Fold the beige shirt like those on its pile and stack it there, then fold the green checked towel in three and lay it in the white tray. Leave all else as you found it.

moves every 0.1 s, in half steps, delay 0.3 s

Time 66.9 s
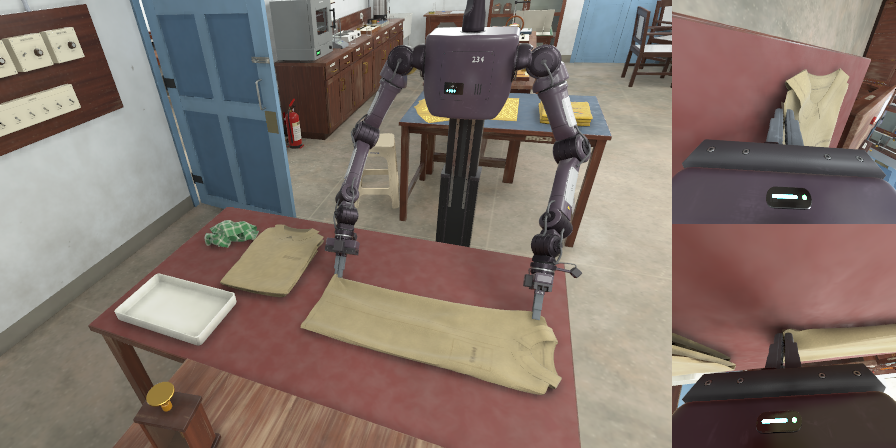C533 R485728516481574436594495467002e518643628 L630726458475574438472433431011e684642561

hold
R501498504
R503490509 L503490508
R506480515 L506480515
R505478519 L507476519
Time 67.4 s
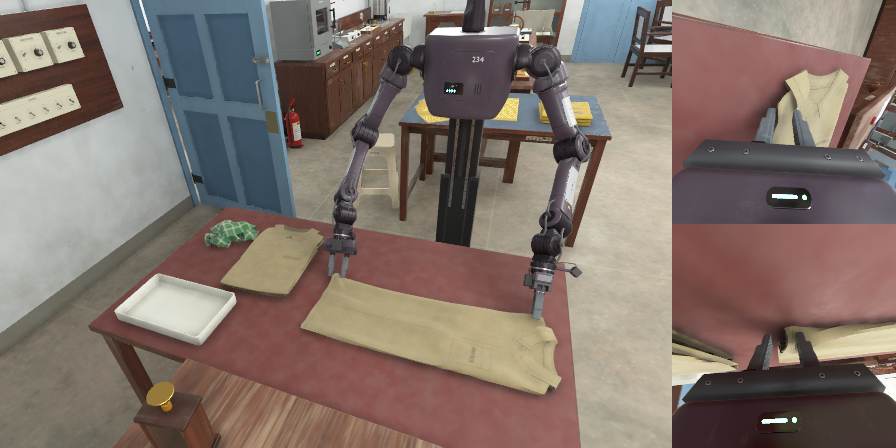C533 R484728517481574436594495467034e518643628 L630726458475574438472433431024e684642561

R505478519500500500503 L509476518500500500503
R506478517 L506476517
R504478518 L506478517500500500504
R504478518 L506480517
R506476517501500497504 L506476517502500499506
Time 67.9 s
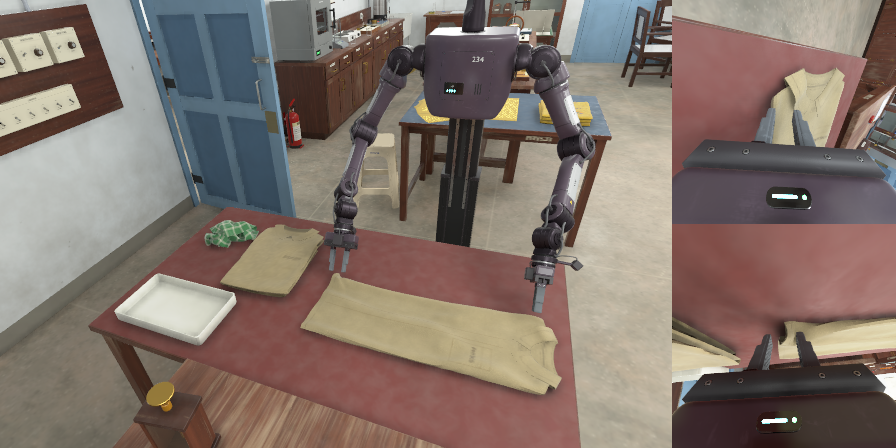C533 R486723521481574436594495467034e517642635 L632721462475574438472433431024e690641565

R505466513509500495500 L505468513509500497500
R503458508519500493500 L503458508519500493505
R501452504523500492500 L503452503523500492500
R502452506524500489506 L503452503523500492506
R502452506524500489500 L502452506524500491500
